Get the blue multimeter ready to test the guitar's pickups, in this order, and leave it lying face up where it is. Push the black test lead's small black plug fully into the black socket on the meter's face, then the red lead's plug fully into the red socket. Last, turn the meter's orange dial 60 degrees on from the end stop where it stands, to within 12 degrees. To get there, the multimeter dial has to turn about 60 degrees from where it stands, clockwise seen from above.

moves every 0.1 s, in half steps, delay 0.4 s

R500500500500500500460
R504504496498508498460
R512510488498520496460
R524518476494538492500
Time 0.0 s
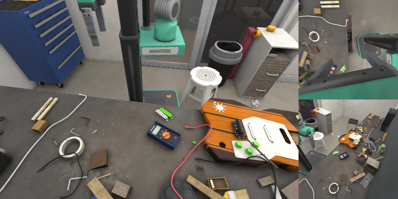C547 R453564391500600500499500600110e505505468

R539530465492556488460
R551540457492570484460
R557542453492576480460
R557544451494580478460
R557544451496582474460
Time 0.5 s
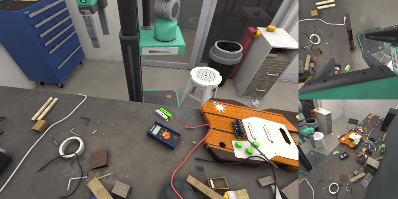C547 R457567387503600496522503597087e503501467

R559544449498580474462
R557544449500578472500
R555544449502578470500
R555544449504576470500
R555546449508576468500
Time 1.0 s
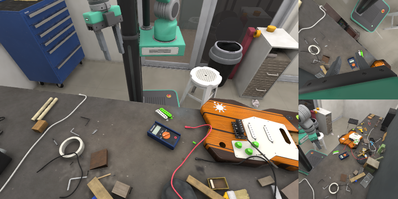C547 R471578374515598486579496562042e501502462

R555546449511576466500
R555546449513576464500
R555548449515574462500
R555548449517574462500
R555550449519572460500
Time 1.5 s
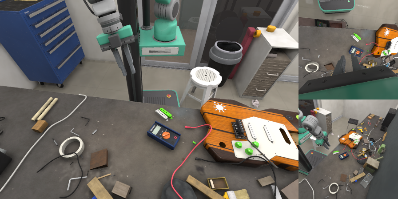C547 R484589362528593477596471500022e499506456

R555550449519570460500
R555552449521568458500
R553552449525566458500
R553552449527566456500
R553554449529566454500
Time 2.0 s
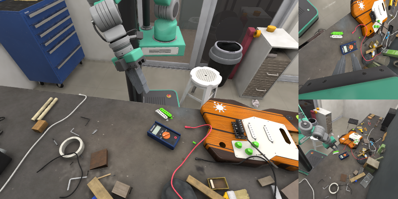C547 R497601349541586469563449441022e497513448

R555554449531562454500
R555556449533560452500
R553556449535558453500
R553554453535556455500
R549550455533550456500
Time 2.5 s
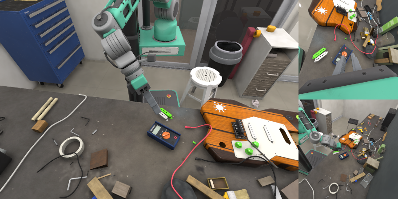C547 R511614336552577463501456410022e496524437

R541540461527540462500
R526528470520528472500
R514516482512518484500
hold
R502502500500502498500
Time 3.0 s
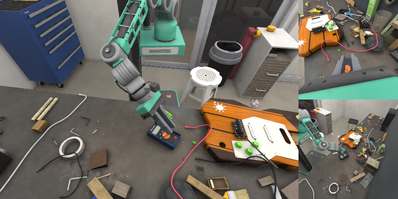C547 R523627325562566458451492413022e495541428

R500500500
hold
R502500498
R516504490
R532510480
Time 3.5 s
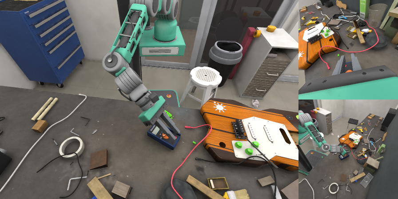C547 R525629323563564457444500417022e495544426

R555520465
R571526455
R577530451500498500500
R573530453
R559536463
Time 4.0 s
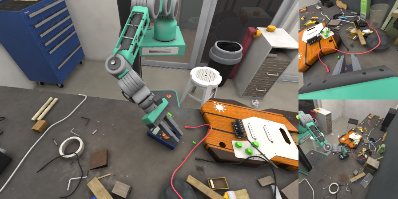C547 R530631319564564457444500417022e498548424

R544542471
R524544482
R510542492
R502532498
R500522498
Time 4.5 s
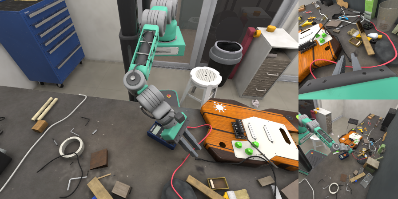C547 R546639308564565458445501417022e506565418

R498512498
hold
hold
hold
R500500500500500500478
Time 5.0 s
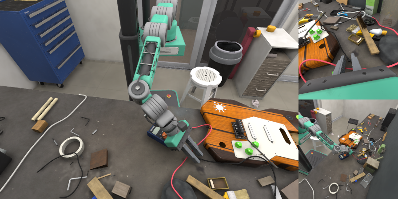C547 R548646307564564458445500417022e507575418

hold
hold
hold
hold
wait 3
R500496500
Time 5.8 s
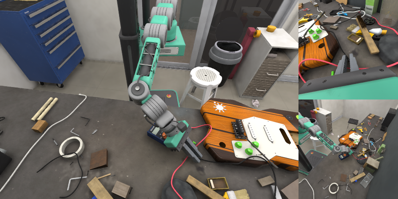C547 R547647307564564458445500417010e507575418

R500482500
R500464500
R492448504500508500500
R484440510500518500500
R476448518500526500500
R468468522500534500500
R464484523498538498500
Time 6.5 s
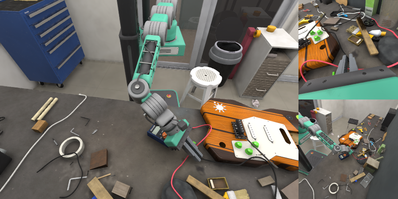C547 R547642307564564457444500417009e507566418

R464494523498538498500
R464498523498540500500
R462500521500540500500
R464502521500540500500
R464504521498540500500
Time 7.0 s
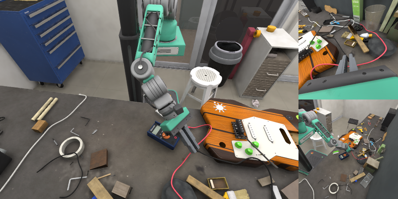C547 R540633312551562441425500434009e509537426

R464504519498538500500
R466506521498538500500
R468508518498534500500
R474512516498528500500
R480510510498520500500
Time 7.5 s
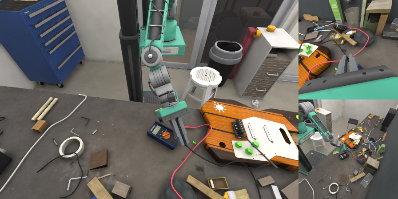C547 R531633317529561426407500464009e514525432

R488508508498516500500
R494506506
hold
hold
hold
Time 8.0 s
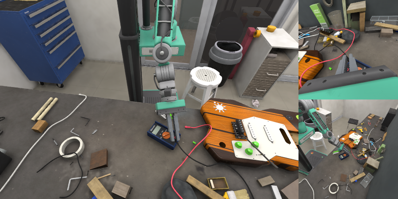C547 R524635321511559420401500487009e519523434

R500504498
R500510498
R500514498
R500514500
R500514500
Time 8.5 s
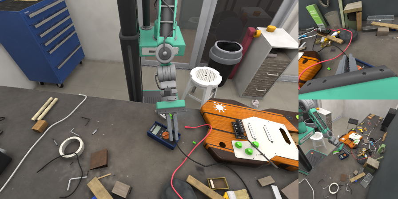C547 R524636322509559420401500489009e519523434

R500514500
R500512500
R500512502
R500516502
R500522502
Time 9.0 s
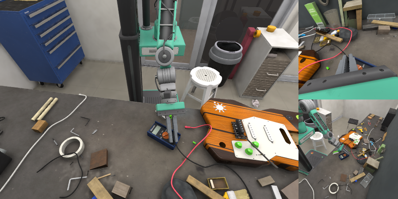C547 R523639321509559420401500489009e519525432

R500530502
R500534504
R500536504
hold
hold
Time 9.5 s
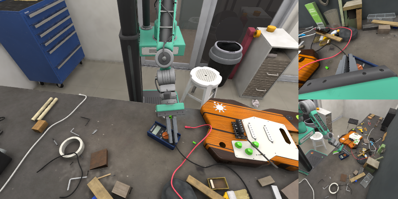C547 R524640321509558419401500489009e519526431

R500526504
R500518502
R500510502
R500502502
R500498502
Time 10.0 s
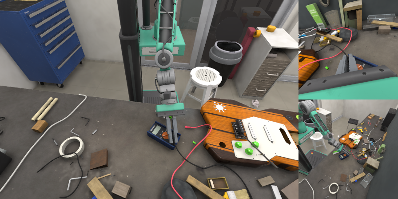C547 R524640321509557418401500489009e519527431

R500496500
hold
hold
hold
R500498500
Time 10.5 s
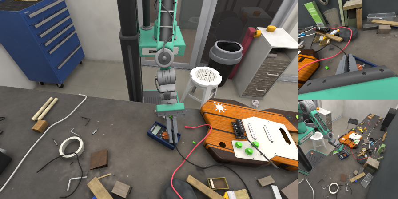C547 R524640321509559420401500489009e519526432

R500500500500500500510
R500502500500500500504
R500498500
R502484502502498500500
R502470506502494500500
R510468512504484502500
R516478520506472502508
R522486524508464502500
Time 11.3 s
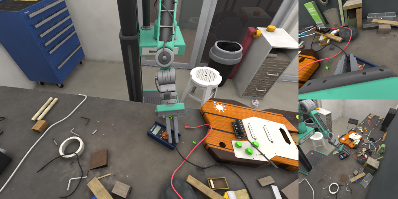C547 R524640321509559420401500489019e519525433

R524490526510462502500
R526494528508460502500
R524498528508460502500
R522502528508460504500
R524500526508460504500
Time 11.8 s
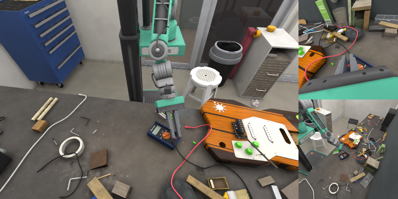C547 R527634325523563426405500470013e514521436

R526500528508460504500
R524500528508460504500
R524500528508460506500
R524502526506460506500
R524504526506462506500
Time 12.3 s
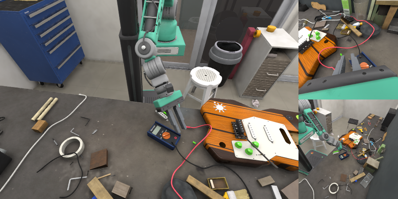C547 R533633332543569442420500440021e509523435

R524508528506462506500
R522512526504464506500
R520518520502468506500
R516532518502476504500
R514542514502482504500
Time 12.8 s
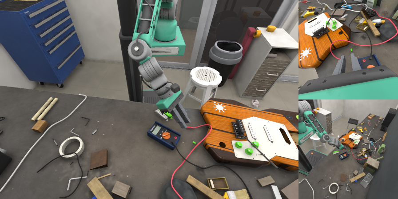C547 R539634339556574463445500417021e507527432

R508546508502488502500
R502542502
R500534500
R498524502
R500512500
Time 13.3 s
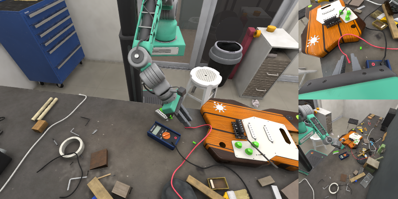C547 R543641344559578477465500406021e507534428

hold
hold
hold
R500498500500500500479
hold
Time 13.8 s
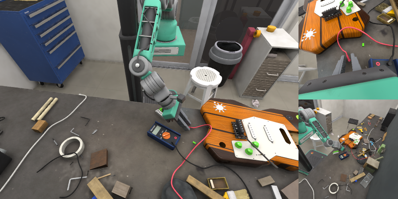C547 R544647344559578479466500406021e507538426

hold
hold
hold
hold
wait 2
R500490500
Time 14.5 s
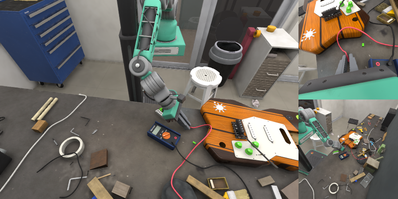C547 R544647344559578479466500406010e507538426

R500474500
R496454496500506502500
R490442490502518502500
R486446486502528502500
R482460480502534504500
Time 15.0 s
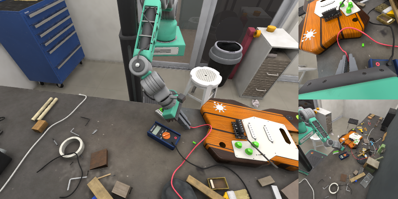C547 R544645344559578478466500406009e507536427

R480478478502538504500
R478490476502540504500
R478496476502540504500
R478496476504540506500
R480498476504540504500
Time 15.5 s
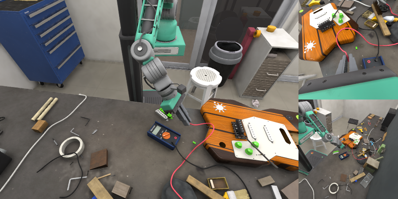C547 R540634340551579467445500416009e510525433

R480502476504540504500
R478502476502540504500
R478502478504540504500
R478504478504540504500
R480506478504538504500
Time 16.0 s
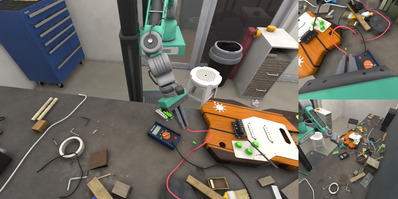C547 R535633334535582454420501440009e514520436

R482508478504534502500
R484510482502530502500
R488510486502524502500
R492508492502516502500
R496504496502510500500
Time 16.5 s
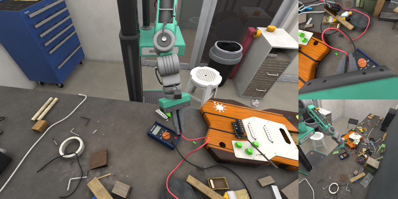C547 R529635328517584449405500469009e520520436

R498502498500504500500
hold
hold
hold
R500506500
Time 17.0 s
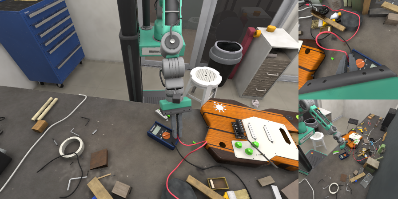C547 R527636326510585448402500482009e522521434

R500512498
R500518498
R500516500
R500514502
R500512500
R500512500
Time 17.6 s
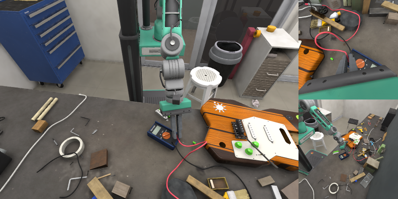C547 R527638326510585448402500482009e522522433

R500512500
R500518502
R500526502
R500532502
R500536504
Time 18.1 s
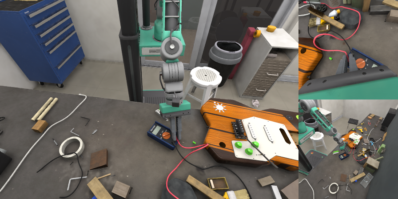C547 R527641326510585448402500482009e522523433

R500538504
hold
hold
R500528502
R500518502
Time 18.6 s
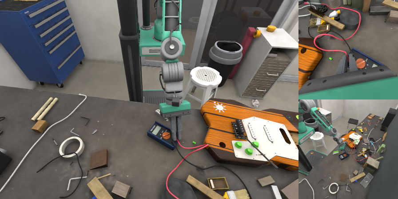C547 R527641326510584446402500481009e522524432

R500510502
R500500500
R500498500
R500496500
hold
hold
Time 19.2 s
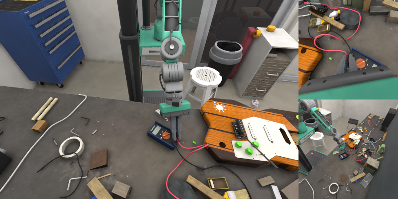C547 R527641326510584447402500482009e522523433

hold
hold
R500496500
hold
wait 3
R500500500
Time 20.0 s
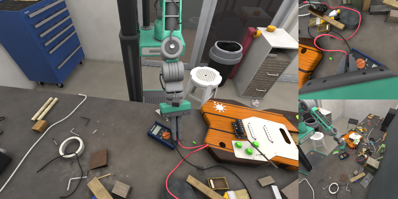C547 R527640326510585448402500482009e522523433

R500500500500500500510
R500500500500500500504
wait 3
R500502502
hold
hold
R500498500
